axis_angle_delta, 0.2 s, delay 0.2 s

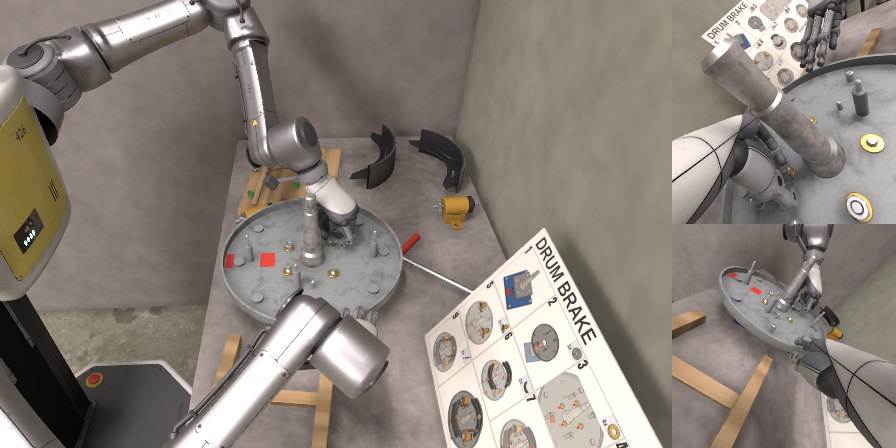R 633 -201 80, 0 1 -100, 18 98 1, 39, tips 31 105 101, 29 155 105, 5 166 110, -19 156 105. L 622 114 85, -6 10 -99, -83 55 11, 4, tips 17 -35 121, 19 -64 121, 7 -47 78, -11 -44 69. Base. Camera 588 -667 804, 4 76 -65, 100 -5 0

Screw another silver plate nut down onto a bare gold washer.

right position: 0.0 0.0 0.0; rotation: -0.95 0.30 0.10 0.1; gripper: 3.9; thumb: 0.0 0.0 0.0; index: 0.0 0.0 0.0; middle: 0.0 -0.1 0.1; ring: 0.0 0.0 0.1
left position: -0.1 0.1 -1.7; rotation: 0.20 -0.28 0.94 0.2; gripper: 0.0; thumb: 0.4 -3.2 -1.5; index: 0.6 2.8 -1.8; middle: 0.0 0.0 -0.6; ring: 0.0 -0.1 -0.5
base: 0.0 0.0 0.0
